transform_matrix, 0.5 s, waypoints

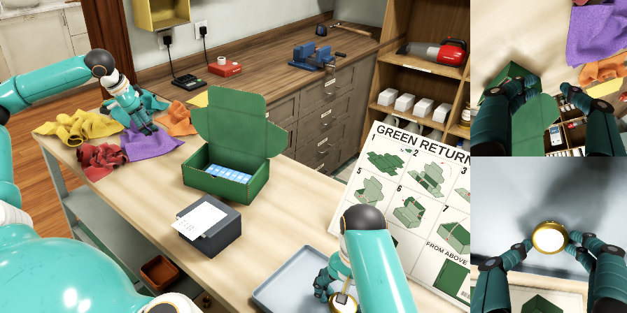R 392 -425 882, 11 2 -99, -8 100 1, 53, tips 0 -34 145, 12 41 146, -12 33 147. L 573 232 1033, 43 -14 -89, 63 75 18, 35, tips 0 27 145, 12 -25 146, -12 -25 146. Base. Camera -128 -489 1555, 71 44 -55, 51 -86 -2
right matrix: -0.991 -0.080 0.107 0.392 -0.079 0.997 0.017 -0.425 -0.108 0.009 -0.994 0.882; gripper: 0.053; thumb: 0.000 -0.034 0.145; index: 0.012 0.041 0.146; middle: -0.012 0.033 0.147
left matrix: -0.645 0.631 0.431 0.573 0.641 0.753 -0.144 0.232 -0.416 0.184 -0.891 1.033; gripper: 0.035; thumb: 0.000 0.027 0.145; index: 0.012 -0.025 0.146; middle: -0.012 -0.025 0.146
base: 0.000 0.000 0.000

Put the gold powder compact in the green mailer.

right matrix: -0.991 -0.079 0.108 0.394 -0.079 0.997 0.008 -0.423 -0.108 -0.001 -0.994 0.912; gripper: 0.032; thumb: 0.000 -0.002 0.135; index: 0.012 0.014 0.142; middle: -0.012 0.006 0.139
left matrix: -0.645 0.631 0.431 0.573 0.642 0.753 -0.144 0.232 -0.416 0.184 -0.891 1.033; thumb: 0.000 0.027 0.146; index: 0.012 -0.026 0.147; middle: -0.012 -0.026 0.146
